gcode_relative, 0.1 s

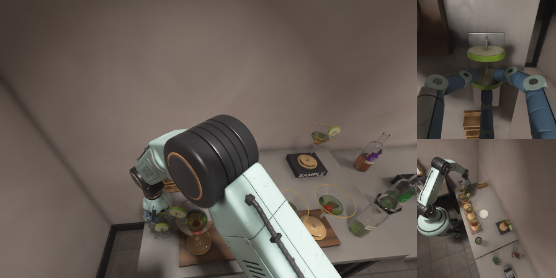R 415 355 60, 0 0 -100, 48 88 0, 26, tips 0 -21 147, 18 10 146, -18 11 147. Base. Camera 53 204 751, 75 -6 -66, -8 -100 0

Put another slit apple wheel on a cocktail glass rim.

G91 G1 X-0.3 Y0.2 Z-0.5 A0.0 B0.0 C0.0 S23.3
M100 (thumb) 0.0 2.5 0.0
M100 (index) -2.8 -1.4 0.6
M100 (middle) 3.3 -1.5 0.2
